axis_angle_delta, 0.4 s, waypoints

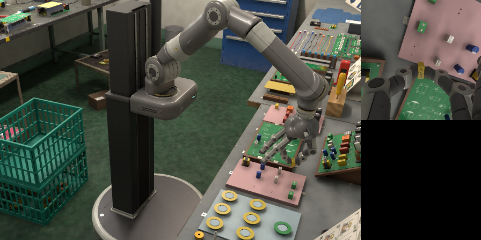R 662 -161 80, -3 -2 -100, -94 -33 4, 7, tips 0 -16 175, 30 107 171, 0 14 177, -30 106 171. Base. Camera 777 -1396 881, -36 79 -49, 90 43 3

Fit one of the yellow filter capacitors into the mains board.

position: -3.9 2.6 0.7; rotation: -0.01 0.02 1.00 30.1; gripper: 0.0; thumb: 0.0 0.7 -0.3; index: 0.0 0.0 -0.1; middle: 0.0 -1.2 -0.5; ring: 0.0 -0.6 0.4
